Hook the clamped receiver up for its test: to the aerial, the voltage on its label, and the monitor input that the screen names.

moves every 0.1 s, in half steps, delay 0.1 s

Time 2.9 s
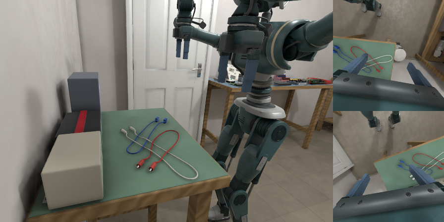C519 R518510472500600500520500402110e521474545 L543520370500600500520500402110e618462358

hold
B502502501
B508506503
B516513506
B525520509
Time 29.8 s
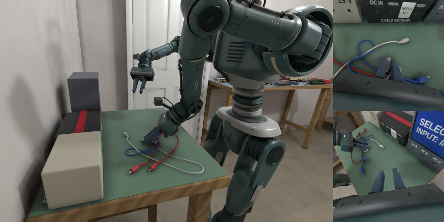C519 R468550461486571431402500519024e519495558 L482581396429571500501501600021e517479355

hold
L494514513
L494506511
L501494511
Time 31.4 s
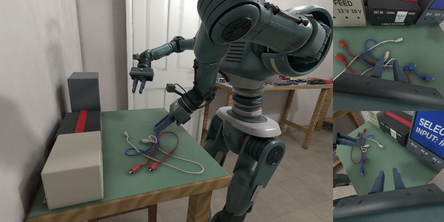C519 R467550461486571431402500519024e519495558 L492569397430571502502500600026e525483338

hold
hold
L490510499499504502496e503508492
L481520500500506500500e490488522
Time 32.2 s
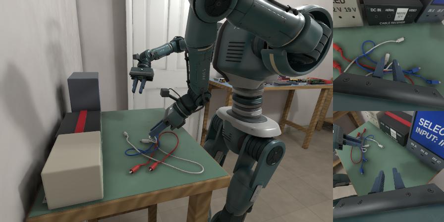C519 R467551462486571430402500519024e519495558 L488573397430571503506501600022e520471354

hold
L500502500
hold
hold
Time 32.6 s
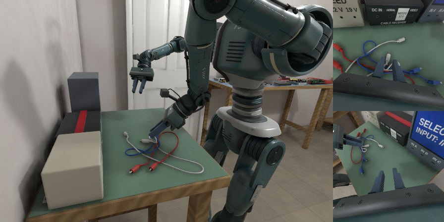C519 R467551461486571431402500519024e519495558 L488573396430571503506501600022e520471353

hold
R500498500 L500498500
Re502510501 Le503496503
Re504520501 Le508496503
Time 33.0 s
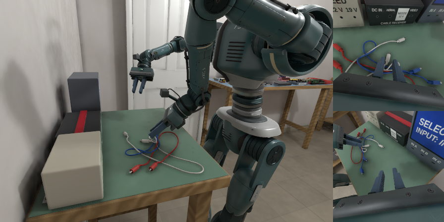C519 R467550461486571431402500519024e519495558 L488573396430571504506501600022e520471353

Re506526502 L500500500498500499500e511498499
Re506528502 Le513498498
Re504532501 L501500498e516500497
Re504534501 Le518500498
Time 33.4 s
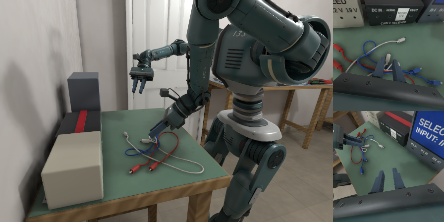C519 R467551461486571431402500519024e521501559 L488573396430571503506501600022e522471353

Re504534501 Le520500498
Re502532501 L501500498e520500498
Re500528500 L501502498e517502499
Re500522500 Le513502500
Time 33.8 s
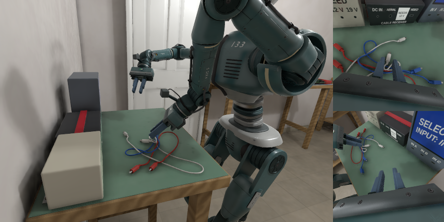C519 R467550461486571431402500519024e521508559 L488573396430571504506501600022e526471353

R498502499
hold
L500502500
hold
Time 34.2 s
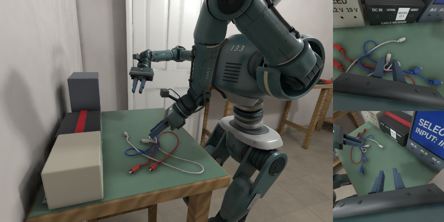C519 R467550461486571431402500519024e521509559 L488573396430571504506501600022e527471353

hold
hold
L499500502e502514482
Le504538451
L499498502e507560430
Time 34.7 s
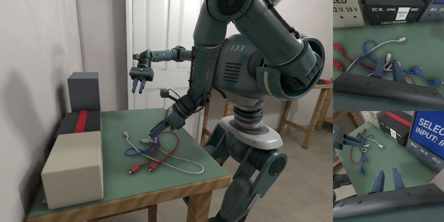C519 R467551461486571431402500519024e521510559 L488573397430571503506501600022e528475348

L499498504501500503500e508572427
L499498504e511578432
L499498504e514582439
Le518582443
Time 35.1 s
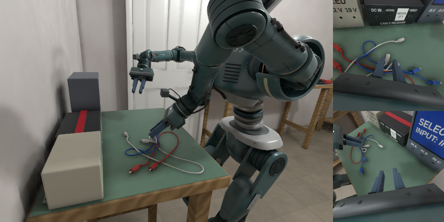C519 R467550461486571431402500519024e521510559 L488573396430571503505501600022e530491334

L497498501502500501500e521582452
L497496503e522582459
Re502502501 L497498503501500503500e524588466
L499496504e525590475
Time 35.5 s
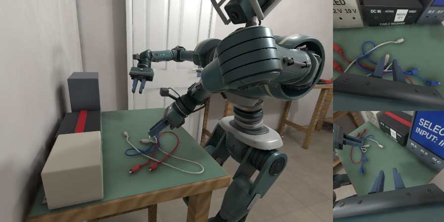C519 R467551461486571431402500519024e521510559 L488573396430572503505501600022e534508325

L499496502501500503500e528586480
Le528578486
L498500499e522556493
hold
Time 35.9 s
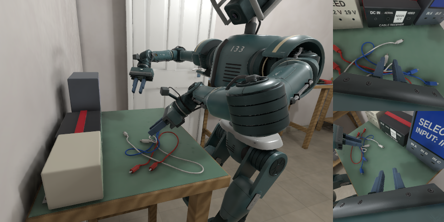C519 R467550461486571431402500519024e521510559 L488573396430572503505501600022e540524322

hold
L497502501500500500503
L492512499502496501500
L484524497501494503500
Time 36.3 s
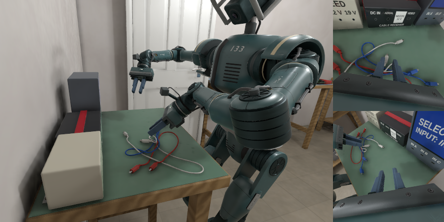C519 R467551461486571431402500519024e521510559 L487573396430571503505501600025e540525323

L479534495501494503500
L479536495502496501500
L486530493
L494522492
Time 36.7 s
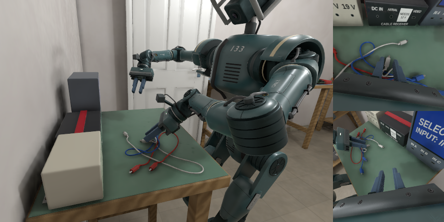C519 R467551461486571431402500519024e521510559 L483580395429571501501500600025e540529324

L500514494
L501510498
R500500500 L501510498500498500500
hold
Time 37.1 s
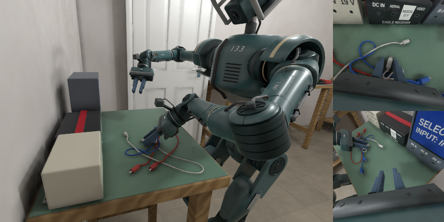C519 R467550461486571431402500519024e521510559 L483582394428570501501500600024e541530323

hold
L501506498
L501502498501500496476
L501500498
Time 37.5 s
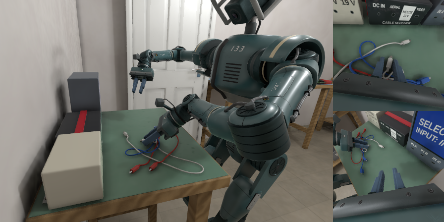C519 R467551461486571431402500519024e521510559 L483582394428570501501500600024e541530323

hold
R500500500
hold
hold
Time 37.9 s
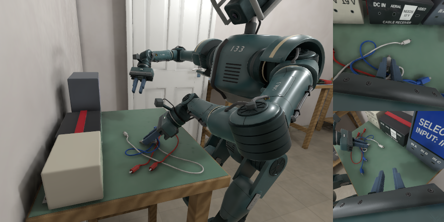C519 R467550461486571431402500519024e521510559 L483582394429571501501500600012e541530323

hold
L502490501500496500500
L504478499500492500500e487486508
L506460500500484500500
L507450498500476500500
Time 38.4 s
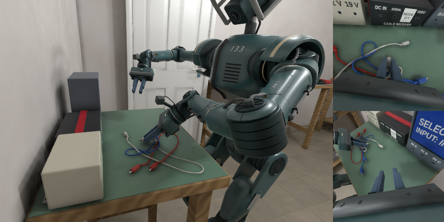C519 R467551461486571431402500519024e521510559 L484577394429570497495499600012e539528324

L508452490500472500500
L507460475500474500500
L504478446498482499500
L500494420498488499500
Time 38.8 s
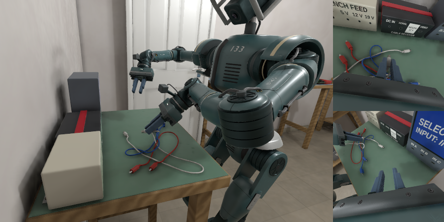C519 R467551461486571431402500519024e521510559 L485569389431571484477500597012e538526325

L496502401500492500500e573476434
L495506397
L495508397500496500500
L495508397
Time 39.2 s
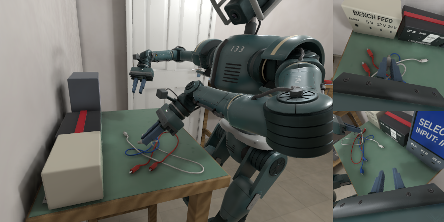C519 R467551461486571431402500519024e521510559 L485570367432571481473500596012e555522311

L494506394500496500500
L493508396500496500500e581476468
L485512408498496499500
L474514421497494501500
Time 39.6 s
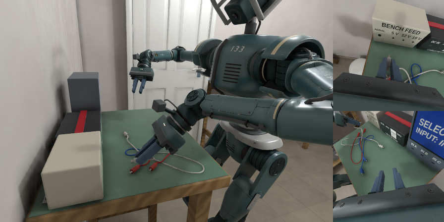C519 R467550461486571431402500519024e521510559 L484572345432571479471500596012e571518305

L464514445
L459512467500496500500
L467506485
L481502494
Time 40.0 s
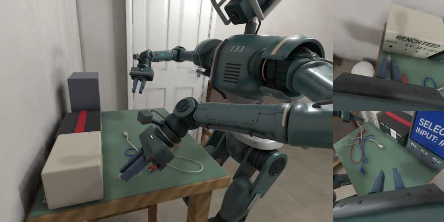C519 R467551461486571431402500519024e521510559 L477575337433571477468500595012e570519305

hold
L498500499
hold
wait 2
L498498499498498506500
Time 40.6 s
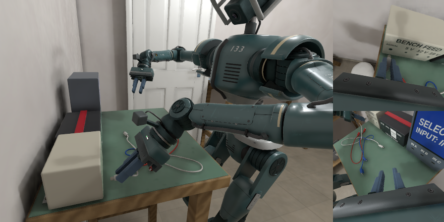C519 R467551461486571431402500519024e521510559 L476574336433570477468500595012e569519305

L496496499496496511500
L494496500494496517500
L491494501496496518500
L492496499498496512500
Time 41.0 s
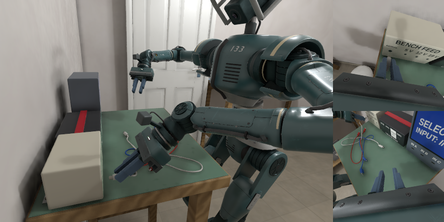C519 R467551461486571431402500519024e521510559 L474574336427562473465500594012e570521306

L494498498498498506500
hold
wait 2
L498500499
hold
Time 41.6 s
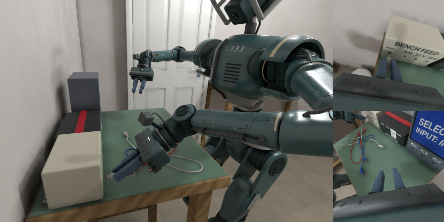C519 R467551461486571431402500519024e521510559 L474574336426560471464500593012e569522306

hold
hold
L495500496
L489500494
L487500494
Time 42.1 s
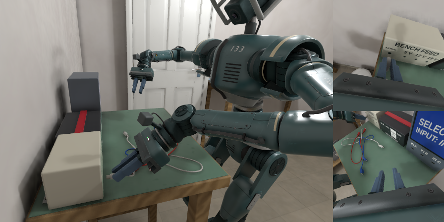C519 R467551461486571431402500519024e521510559 L473574335426560471464500593012e569522306

L487500495
L487500495e489492502
L487500495
L487498494
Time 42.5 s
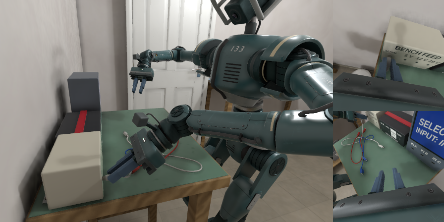C519 R467550461486571431402500519024e521510559 L471574335426561472464500593012e567521306

L487498494
hold
hold
L484498492
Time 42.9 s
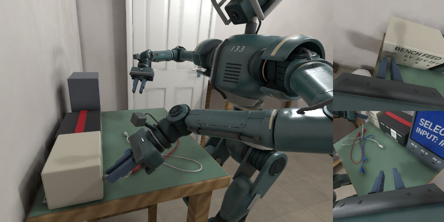C519 R468550461486571431402500519024e521510559 L470574335426561472464500593012e567521306

L478498490
L472498488
L470496488
L474496489
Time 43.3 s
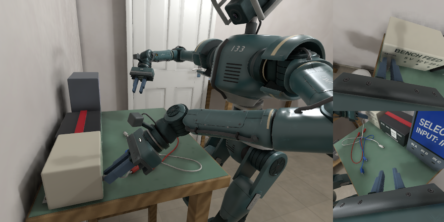C519 R468550461486571431402500519024e521510559 L469574334427562472464500593012e566521307

L476496490
L480496491
L486498493
L493498496
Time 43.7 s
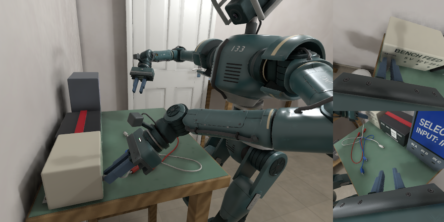C519 R468550461486571431402500519024e521510559 L469574334427562472464500593012e566521307

L501498498
hold
L500498500
hold
hold
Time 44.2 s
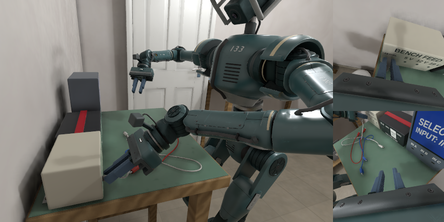C519 R467551461486571431402500519024e521510559 L469574334426561472464500593012e567521307

L500498500499498502514
hold
L502500501
hold
L504498501
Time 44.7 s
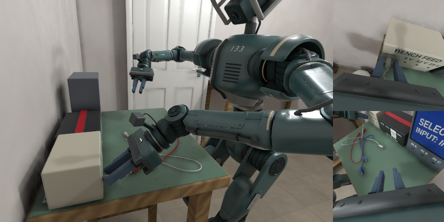C519 R467550461486571431402500519024e521510559 L469573334426560471463500593026e567521307

L509488503
L518476508500502500496
L526468515500506500500
L524468527499512497500
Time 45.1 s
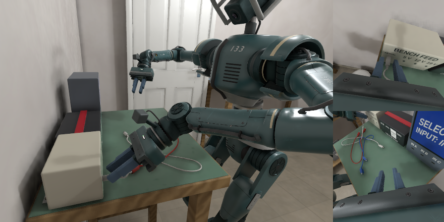C519 R467551461486571431402500519024e521510559 L472570335425560472465500593021e570520306

L516478539499522497500
L507488549501530498500
L500496555501534496500e501486498
L500498557499536496500
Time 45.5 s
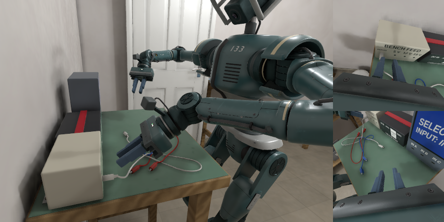C519 R467551461486571431402500519024e521510559 L475566344422561485481500598022e571517305

L497498558499538496500
L499500559499538496500
L498500556499536496500
L500500557499536496500
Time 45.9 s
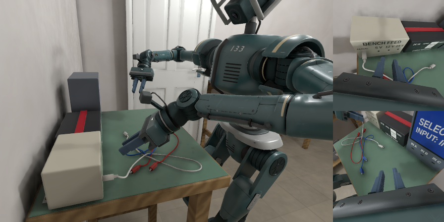C519 R467551461486571431402500519024e521510559 L474566357423564506508500600022e569515305

L498498556499538496500
L500500555498538495500e475474506
L500500557497538497500
L498500556497536497500
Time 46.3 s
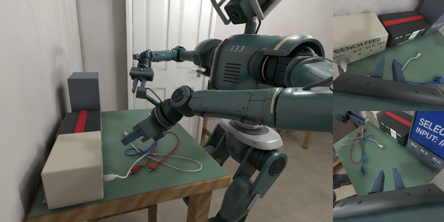C519 R467551461486571431402500519024e521510559 L473565367429566524532500595022e566512306

L498500556497536497500
L498500554497536497500
L500500555498536495500
L500500555497538497500
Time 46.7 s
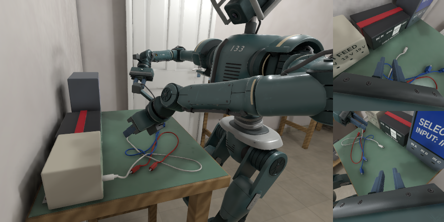C519 R467551461486571431402500519024e521510559 L472565381441568542558500581022e556506310

L498500556497538497500
L496502554497534497500
L497504552497532497500
L495508545498526499500
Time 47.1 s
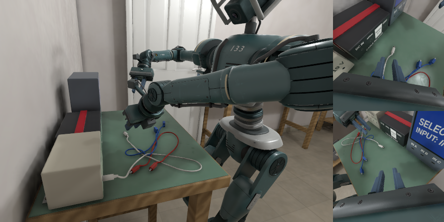C519 R467551461486571431402500519024e521510559 L471565393455570555577500563022e547506315

L495510534500516500500
L495510520
L497508508500502500500
hold
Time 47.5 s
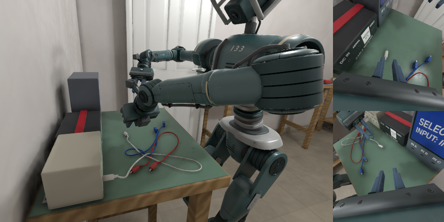C519 R467551461486571431402500519024e521510559 L470567399461571559583500555022e543508318

hold
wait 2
L494508506500498500500
L486520516
L478534526500496500500e468504525
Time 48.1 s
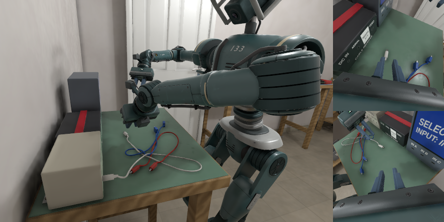C519 R467550461486571431402500519024e521510559 L469568400461571559583500555022e541509319

L473540531500494500500
L473540529500494500500
L480538523500496500500
L489534513
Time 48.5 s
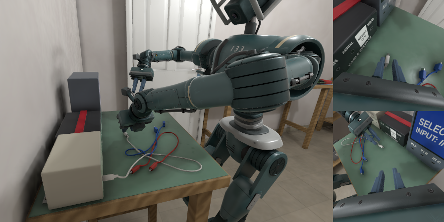C519 R467551461486571431402500519024e521510559 L464577406459571557581500558022e534512326

L494528506
L497518503
L499510502
L499508502
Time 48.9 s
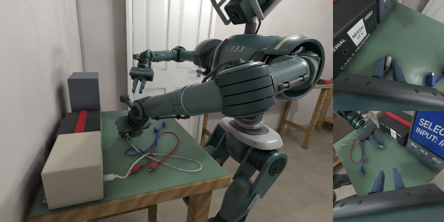C519 R467550461486571431402500519024e521510559 L462581407458571557581500559022e533514327

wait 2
L499504502
L499502502498500499478
L499500502
hold
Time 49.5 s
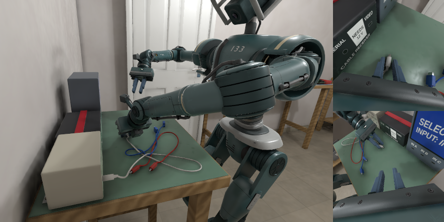C519 R467551461486571431402500519024e521510559 L463581407459571557581500558016e533514327

hold
L498498499500498500500
L500490500500496500500
L504478501500492500500
